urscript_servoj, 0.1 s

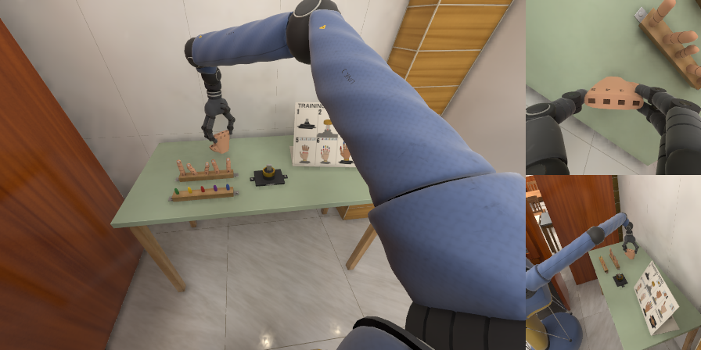R joints 114 10 -125 60 -75 34 21, 988 -99 132, 1 -1 -100, -45 89 -1, 79, tips 0 -54 176, 15 46 178, -15 50 178. Torso joints 496. Base. Head -18 39. Camera 140 -29 562, 73 -24 -64, -32 -95 0
servoj([1.9810, 0.1720, -2.1742, 1.0447, -1.3114, 0.5879, 0.3586])
rq_move(122)
set_thumb([0.000, -0.054, 0.176])
set_index([0.015, 0.046, 0.178])
set_middle([-0.015, 0.050, 0.178])
set_torso([0.496])
set_base([0.000, 0.000, 0.0000])
set_head([-0.3224, 0.6855])

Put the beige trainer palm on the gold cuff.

servoj([2.0360, 0.2797, -2.1521, 1.2316, -1.2954, 0.5546, 0.5512])
rq_move(147)
set_thumb([0.000, -0.019, 0.169])
set_index([0.015, 0.021, 0.173])
set_middle([-0.015, 0.019, 0.172])
set_base([0.000, 0.000, 0.0009])
set_head([-0.3203, 0.6849])
